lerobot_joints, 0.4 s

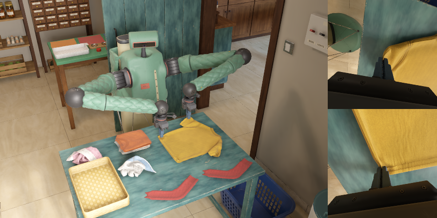R joints 116 47 -115 126 -79 76 -13, 608 -160 24, 0 -1 -100, 100 -5 0, 3. L joints 114 41 -107 131 102 -78 -6, 548 83 49, 0 0 -100, 100 -4 0, 3. Torso joints 447. Base. Camera 2074 -952 1282, -74 41 -54, 49 87 -1
{"right_j1.pos": 115.8, "right_j2.pos": 47.0, "right_j3.pos": -114.7, "right_j4.pos": 126.2, "right_j5.pos": -79.2, "right_j6.pos": 76.1, "right_j7.pos": -13.0, "right_grip.pos": 2, "left_j1.pos": 113.6, "left_j2.pos": 40.9, "left_j3.pos": -106.9, "left_j4.pos": 131.1, "left_j5.pos": 102.2, "left_j6.pos": -77.7, "left_j7.pos": -5.7, "left_grip.pos": 3, "t1.pos": 446.7, "forward.pos": 0.0, "left.pos": 0.0, "turn_left.pos": 0.0}

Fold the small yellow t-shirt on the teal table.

{"right_j1.pos": 116.1, "right_j2.pos": 46.8, "right_j3.pos": -114.2, "right_j4.pos": 124.8, "right_j5.pos": -77.2, "right_j6.pos": 77.2, "right_j7.pos": -14.4, "right_grip.pos": 5, "left_j1.pos": 115.9, "left_j2.pos": 41.4, "left_j3.pos": -105.5, "left_j4.pos": 128.7, "left_j5.pos": 107.1, "left_j6.pos": -79.8, "left_j7.pos": -9.4, "left_grip.pos": 6, "t1.pos": 446.5, "forward.pos": 0.0, "left.pos": 0.0, "turn_left.pos": 0.0}
